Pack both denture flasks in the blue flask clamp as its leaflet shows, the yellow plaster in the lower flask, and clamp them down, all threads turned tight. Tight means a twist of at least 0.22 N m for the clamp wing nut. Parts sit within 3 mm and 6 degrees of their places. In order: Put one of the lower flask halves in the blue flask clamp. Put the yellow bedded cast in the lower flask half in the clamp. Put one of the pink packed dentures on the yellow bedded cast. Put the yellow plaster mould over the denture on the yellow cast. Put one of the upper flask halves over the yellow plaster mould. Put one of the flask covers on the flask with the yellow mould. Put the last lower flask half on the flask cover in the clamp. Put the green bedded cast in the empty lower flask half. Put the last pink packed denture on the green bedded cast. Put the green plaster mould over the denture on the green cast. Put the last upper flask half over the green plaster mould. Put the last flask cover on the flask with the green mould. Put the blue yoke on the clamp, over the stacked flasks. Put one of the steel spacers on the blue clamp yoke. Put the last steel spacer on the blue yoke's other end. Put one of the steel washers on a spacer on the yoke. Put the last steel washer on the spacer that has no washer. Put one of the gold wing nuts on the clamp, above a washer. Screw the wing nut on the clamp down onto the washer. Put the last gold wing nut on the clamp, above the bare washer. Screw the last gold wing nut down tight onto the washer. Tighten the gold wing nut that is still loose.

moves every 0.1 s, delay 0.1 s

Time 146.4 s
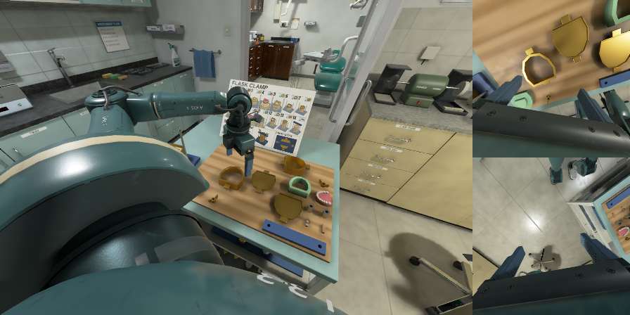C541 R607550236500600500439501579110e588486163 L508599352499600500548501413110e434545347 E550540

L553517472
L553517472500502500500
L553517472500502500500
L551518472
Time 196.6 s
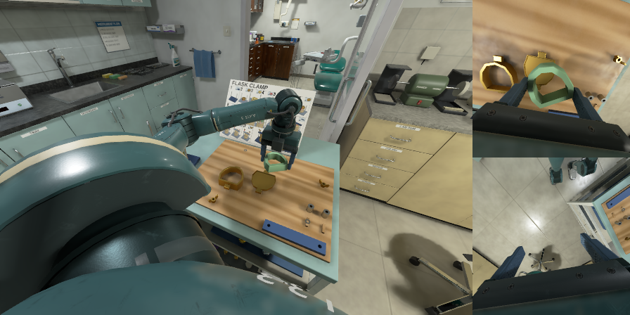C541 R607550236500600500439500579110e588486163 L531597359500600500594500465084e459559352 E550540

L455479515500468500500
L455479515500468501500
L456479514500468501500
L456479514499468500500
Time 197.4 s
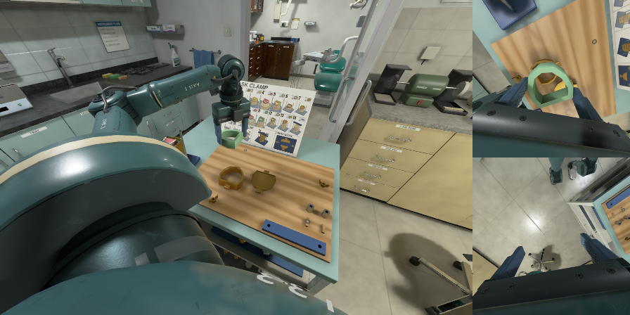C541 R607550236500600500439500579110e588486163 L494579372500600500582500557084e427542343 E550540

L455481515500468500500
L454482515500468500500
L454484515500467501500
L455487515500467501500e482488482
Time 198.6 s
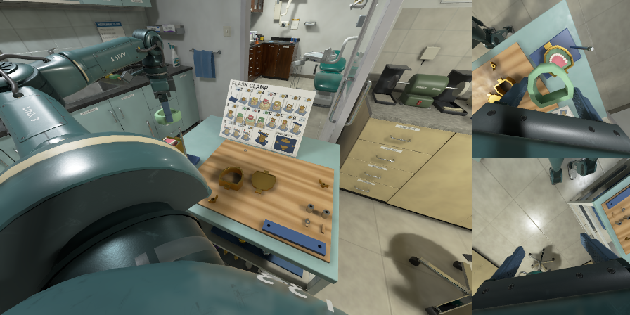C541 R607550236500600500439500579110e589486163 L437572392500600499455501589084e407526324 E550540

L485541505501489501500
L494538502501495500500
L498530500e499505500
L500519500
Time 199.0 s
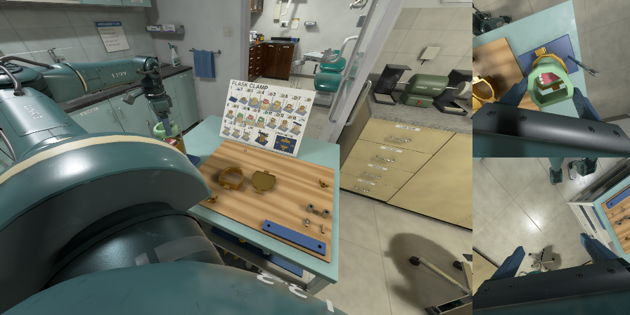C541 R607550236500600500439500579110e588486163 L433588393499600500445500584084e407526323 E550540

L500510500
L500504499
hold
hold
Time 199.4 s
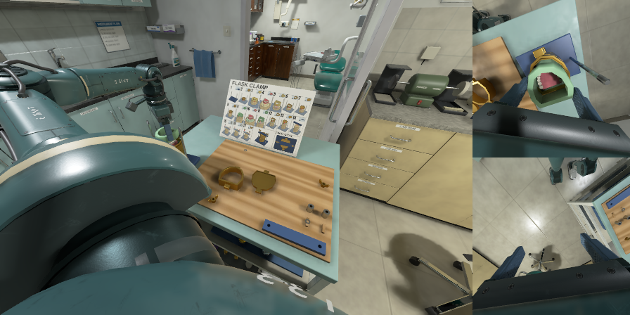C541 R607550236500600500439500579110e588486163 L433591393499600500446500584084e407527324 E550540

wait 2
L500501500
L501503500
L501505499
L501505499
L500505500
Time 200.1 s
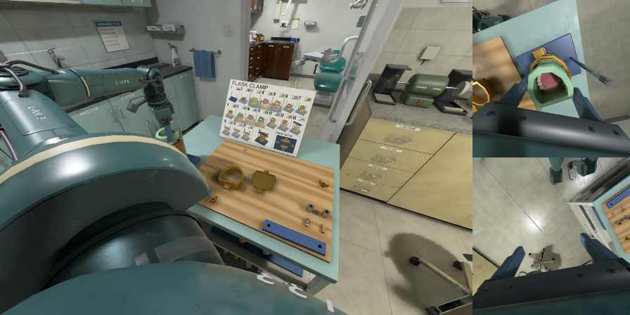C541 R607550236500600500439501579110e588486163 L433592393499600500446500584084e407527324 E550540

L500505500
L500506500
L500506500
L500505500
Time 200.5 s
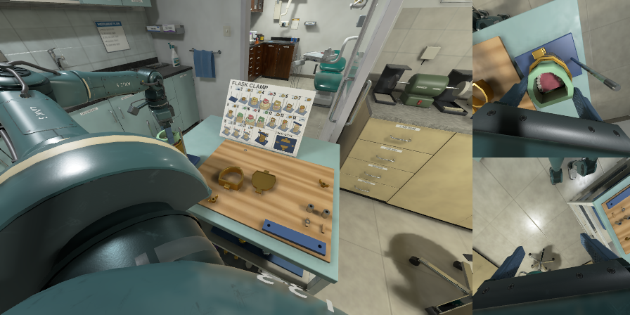C541 R607550236500600500439501579110e588486163 L433595393499600500446500584084e407527324 E550540

L500505500
L500506500
L500506500
L500505500
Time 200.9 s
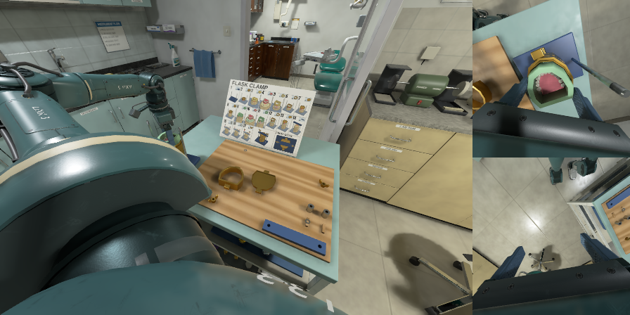C541 R607550236500600500439501579110e588486163 L433598393499600500446500584084e407527324 E550540

L500504500
hold
L500502500
hold
hold
L500500500
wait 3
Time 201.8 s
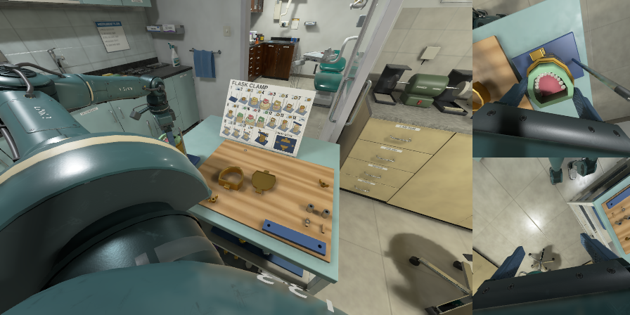C541 R607550236500600500439500579110e588486164 L433598393499600500446499584084e407527325 E550540

L500500500500500500511
hold
hold
hold
hold
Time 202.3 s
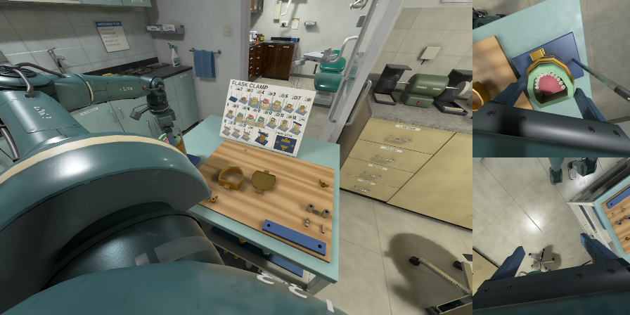C541 R607550236500600500439500579110e588486163 L433598393499600500446499584095e407527325 E550540

hold
L500492500
L500482500
L500464500
L502452499500502500500
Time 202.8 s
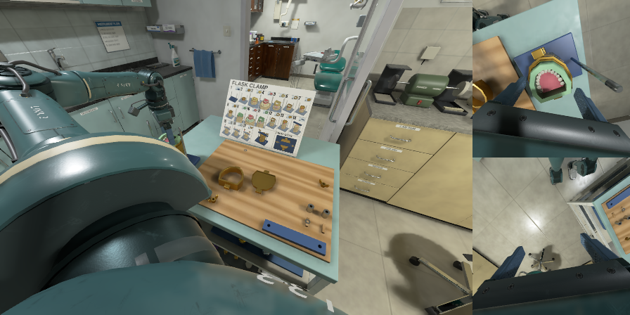C541 R607550236500600500439501579110e588486163 L433593393499600500446500584095e407527324 E550540

L512458493500511500500
L524475488500521500500
L534497484500529500500e499504500
L539514482500534500500
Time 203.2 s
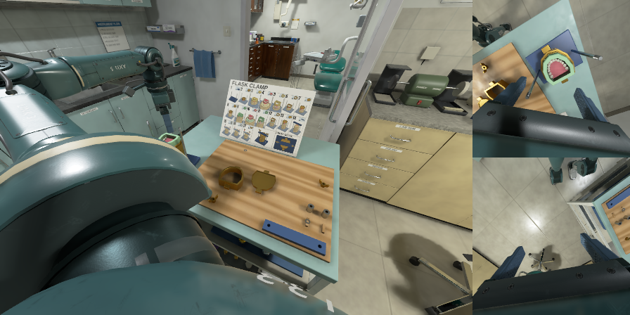C541 R607550236500600500439501579110e588486164 L442579389499600501470499595095e406525323 E550540

L541523481499536500500
L541524480499536500500
L541524480499536500500
L541523480500536500500
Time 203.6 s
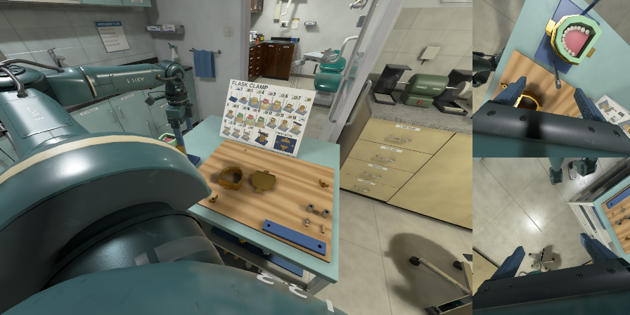C541 R607550236500600500439501579110e588486164 L459589380499600500523500597095e408527326 E550540

L541523481500535500500
L541523481500535499500
L541523480499535499500
L541523480499536500500
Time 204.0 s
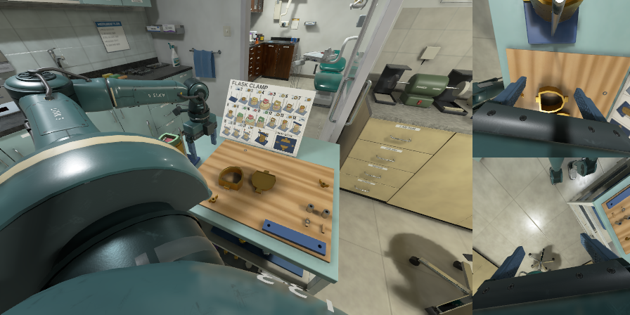C541 R607550236500600500439501579110e588486164 L476599372500600500569500573095e414532332 E550540

L540523481500536500500
L539523481500534499500
L534523484500529499500
L526522488500522500500
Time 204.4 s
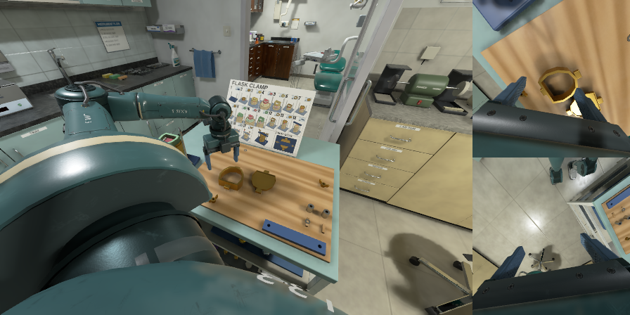C541 R607550236500600500439501579110e588486163 L493609364500600500595500531095e422541340 E550540

L514517493500512500500
L505511497500504499500
hold
L499501500500500500500
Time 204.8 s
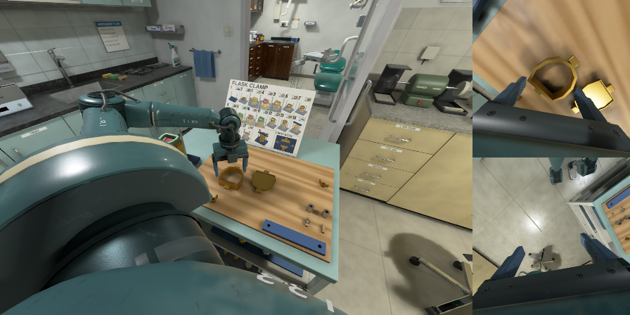C541 R607550236500600500439501579110e588486163 L496614362500600500598500520095e425544342 E550540

hold
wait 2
L501503500500499500515
L501507499
L501513498
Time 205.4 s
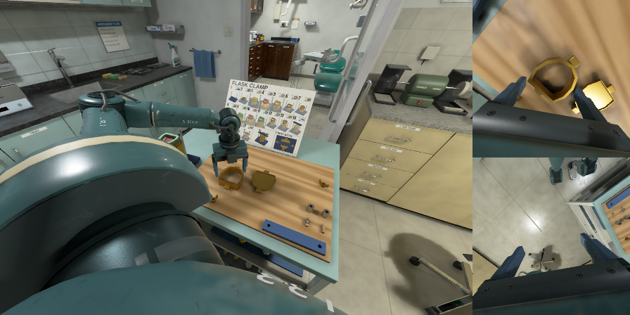C541 R607550236500600500439500579110e588486164 L496615362500600500598500520100e426544342 E550540

L500517499
L500519500
L500518500
L500513500
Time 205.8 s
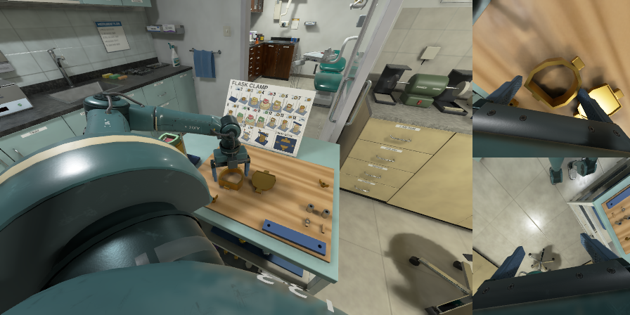C541 R607550236500600500439500579110e588486163 L497622361500600500598500520110e427546343 E550540

L500508500
hold
hold
hold
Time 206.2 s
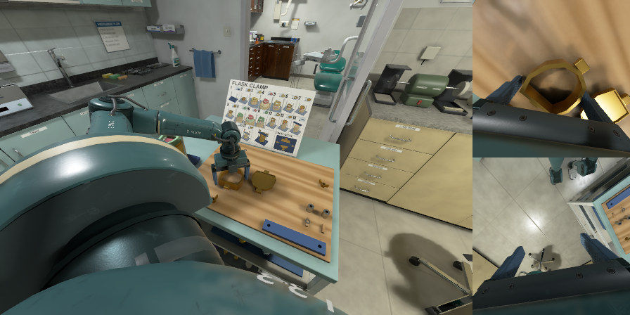C541 R607550236500600500439500579110e588486163 L497625361500600500598500520110e427547343 E550540

L500500500500499500481
hold
L500500500500500500500
hold
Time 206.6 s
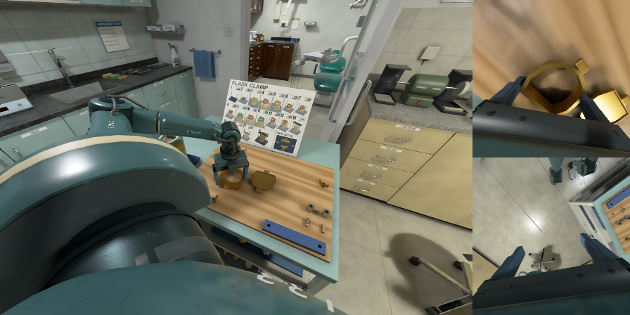C541 R607550236500600500439500579110e588486163 L496625361500600500598500521101e427547343 E550540

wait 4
L500493500
L500485500500501500500
L498470502500504499500
L494457503500508500500
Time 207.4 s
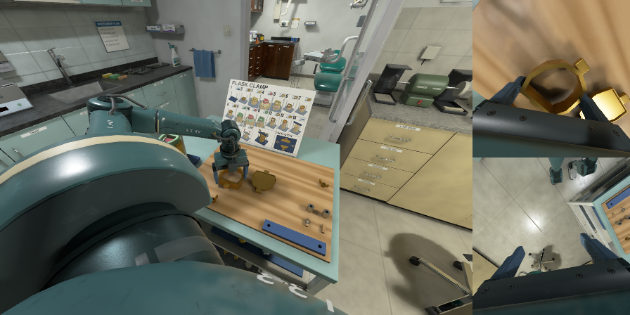C541 R607550236500600500439501579110e588486163 L496621361500600500598500520101e426545342 E550540

L487451506501517500500
L482453509501526500500
L478455511500531500500
L477456512500533500500
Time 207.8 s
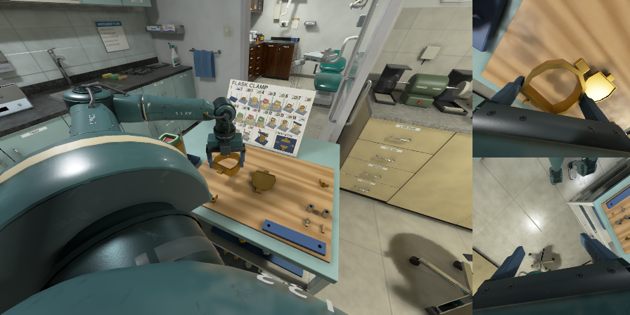C541 R607550236500600500439501579110e588486163 L490602364500600500600500491101e420537338 E550540

L476457512500534500500e485490487
L476459512500534500500e489494489
L476462512500534500500e490495490
L475465513501535500500
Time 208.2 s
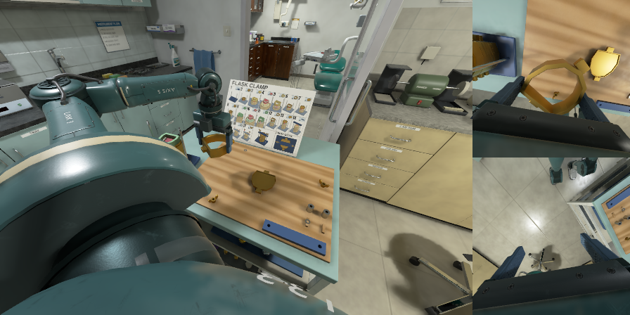C541 R607550236500600500439501579110e588486163 L480584369500600500583500444101e414534333 E550540

L474471513501537500500
L474478512500538500500
L474485513500538501500
L474490513500538501500
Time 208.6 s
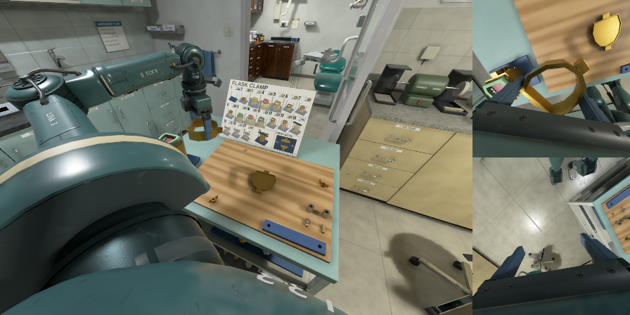C541 R607550236500600500439501579110e588486163 L469574375500600500542500409101e411531329 E550540

L473495513500538500500
L473497513500538500500e494500493
L473498513500538500500
L474498513500538500500
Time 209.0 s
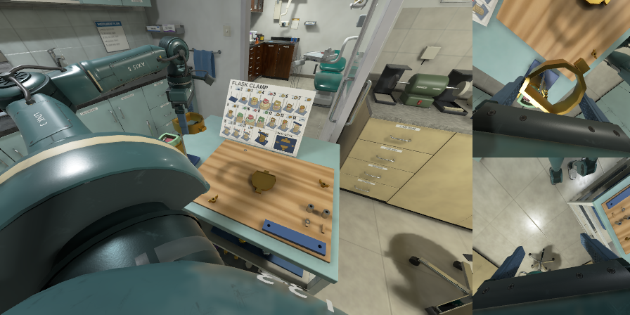C541 R607550236500600500439501579110e588486163 L458572381499600500487500401101e408531326 E550540

L473498513500538500500
L473498513500538500500
L473498513500538500500
L474499513500538500500
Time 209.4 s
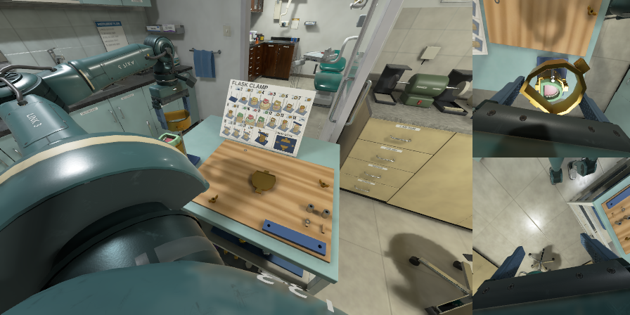C541 R607550236500600500439501579110e588486163 L447572387500600500436499423101e407530325 E550540

L474499513500538501500
L474502512500537501500e500504501
L480517509500528500500
L488532505500518500500
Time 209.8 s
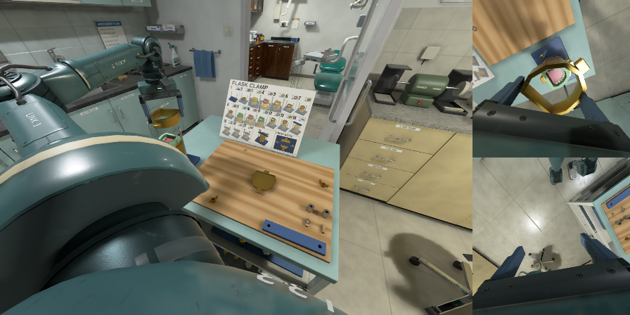C541 R607550236500600500439501579110e588486163 L436574393499600500406499467101e407531324 E550540

L495535502
L499528500500503501500
L500518499
L500509499500500500500
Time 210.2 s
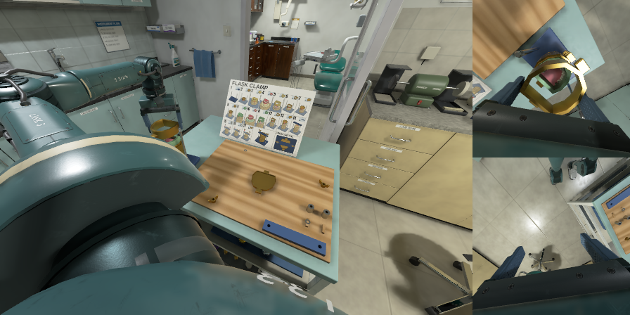C541 R607550236500600500439501579110e589486163 L434588394499600500402499478101e407531324 E550540

hold
hold
hold
hold
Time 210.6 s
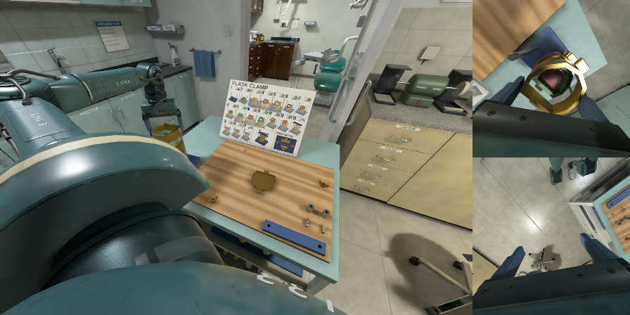C541 R607550236500600500439501579110e589486163 L434590394499600500402499478101e406531324 E550540

hold
L501499499
L501502499500499499500
L501504498
L500504499
L500503499
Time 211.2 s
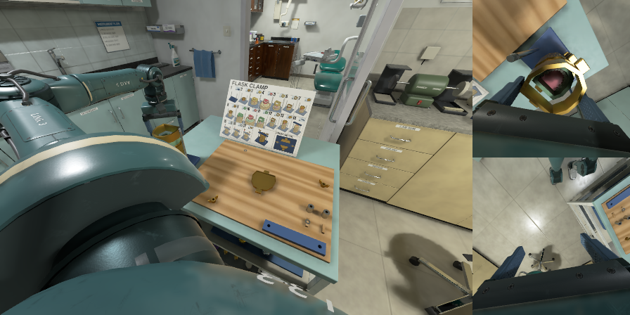C541 R607550236500600500439501579110e589486163 L434592393500600500403500477101e406531324 E550540

L501503500
L501504500
L500504500
L500504499
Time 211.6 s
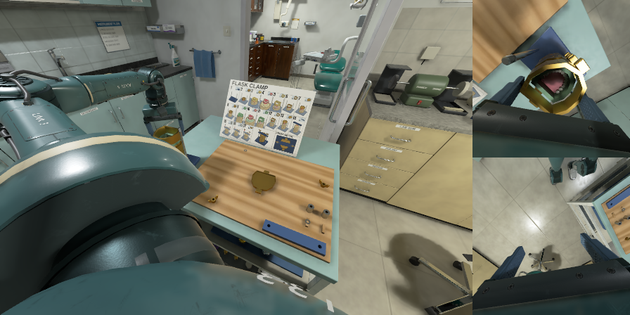C541 R607550236500600500439501579110e588486163 L434594393500600500403500477101e406531324 E550540

L500504499
L500504499
L500503500
L500503500
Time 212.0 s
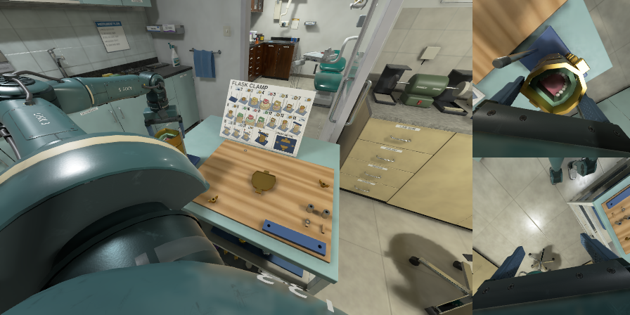C541 R607550236500600500439501579110e589486163 L434597393500600500403500477101e407531324 E550540

L500503499
L500503499
L500501500
L500500500
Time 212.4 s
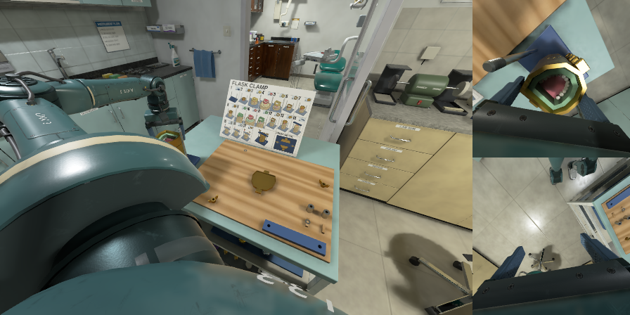C541 R607550236500600500439501579110e589486163 L434599393500600500403500477101e407531324 E550540

hold
hold
L501501499500500500510
hold
hold
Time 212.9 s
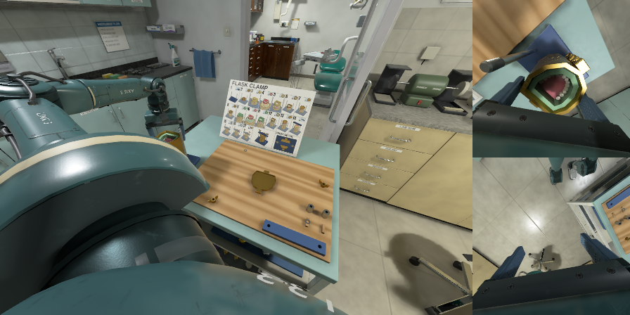C541 R607550236500600500439501579110e588486163 L434599393500600500403500477105e407531325 E550540

L500500500
hold
hold
L500491500
L500480500
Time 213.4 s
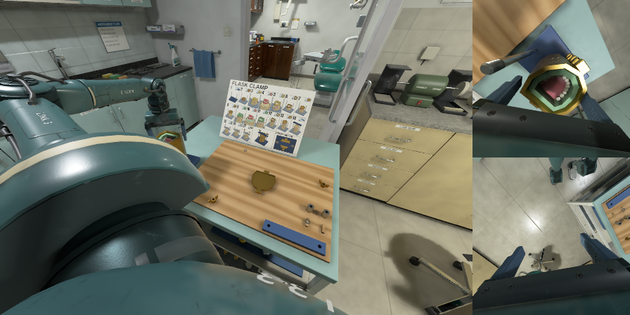C541 R607550236500600500439501579110e588486163 L434598393500600500403500477110e407531325 E550540

L500463500e498500497
L502450499e499501499
L514450496
L530459491
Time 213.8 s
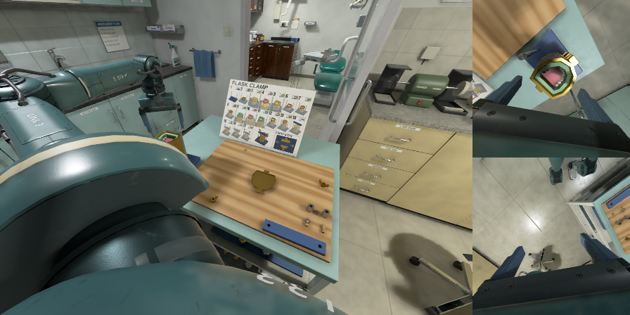C541 R607550236500600500439500579110e588486164 L436580393500600500403500477110e406530324 E550540

L546477486500501500500
L556492483
L561501481499501500500
L561505481499502500500
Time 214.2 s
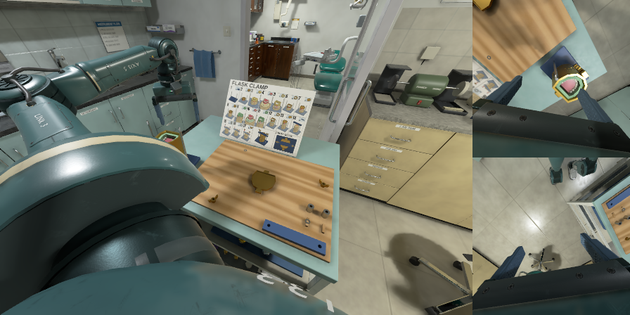C541 R607550236500600500439501579110e588486164 L458574385499600500403499478110e410532329 E550540

L560510481
L559515481500501499500
L557521482500501499500
L555527483
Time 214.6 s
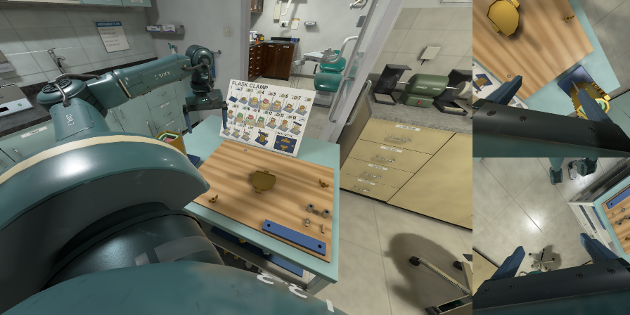C541 R607550236500600500439501579110e588486164 L483580377499600501402500480110e420538338 E550540

L553532484499501499500
L550535485
L550536485500501500500
L550536484500502500500e538520517
